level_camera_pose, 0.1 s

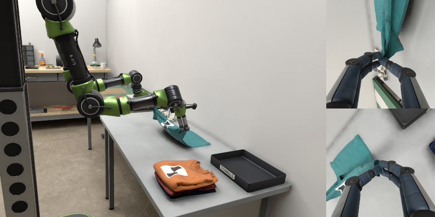R 133 417 1172, 34 91 24, -8 28 -96, 0, tips 0 -5 143, 12 5 145, -12 6 145. L -42 418 1566, 72 62 31, -62 78 -11, 0, tips 0 5 143, 12 -7 145, -12 -7 145. Base. Camera 1372, 1 27 96, 100 -5 0
R533604543534591524492528404000t500500500i500500500m500500500 L489605641572562531438578489000t500500500i500500500m500500500 B500500500

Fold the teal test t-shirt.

R520614537523595520490522403000t500509496i500493497m500491496 L476614636565571529428569493000t500491496i500508497m500508497
